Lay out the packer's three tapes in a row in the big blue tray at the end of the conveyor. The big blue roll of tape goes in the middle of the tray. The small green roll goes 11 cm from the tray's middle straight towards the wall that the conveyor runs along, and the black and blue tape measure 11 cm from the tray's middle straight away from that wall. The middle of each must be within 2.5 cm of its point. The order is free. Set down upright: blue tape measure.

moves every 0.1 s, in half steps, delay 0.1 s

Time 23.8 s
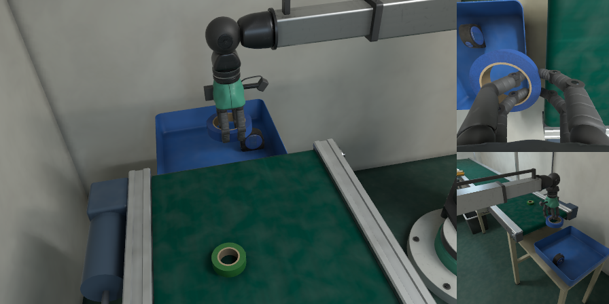C538 R491640452500600500514500401013t518486645i518515645m482515645r482485646e517579453

R474500590
R472500588
R475500585
R477500577
R483500560
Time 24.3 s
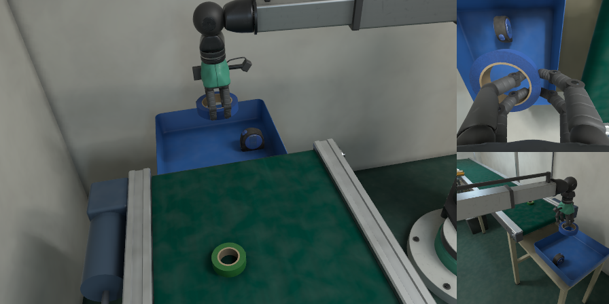C538 R483640479500600500514500401013t518486645i518515645m482515645r482485646e508579479

R487500542
R493500523
R497500512
R499500504
hold
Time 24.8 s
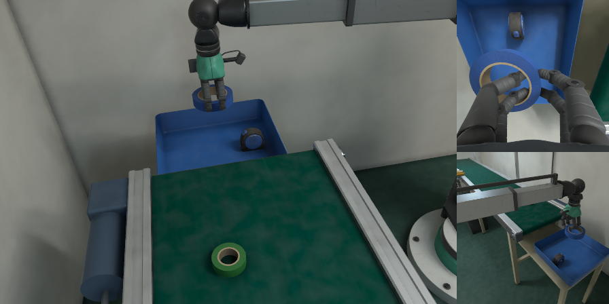C538 R481640485500600500513500401013t518486645i518515645m482515645r482485646e506579484

R500500500
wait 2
R500506500e500506500
R500516500e500516500
R500528500e500528500
R500538500e500536500
R500548500e500542500
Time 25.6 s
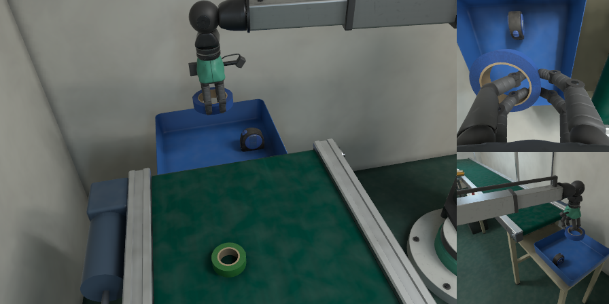C538 R481645485500600500513500401013t518486645i518515645m482515645r482485646e506584484

R500556500e500544500
R500556500e500542500
R500556500e500542500
R500556500e500542500
R500554500e500542500
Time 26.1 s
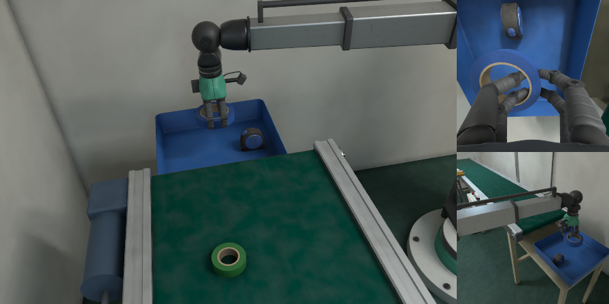C538 R481657485500600500513500401013t518486645i518515645m482515645r482485646e506597484

R500556500e500542500
R500554500e500542500
R500556500e500542500
R500554500e500542498
R500554500e500542498
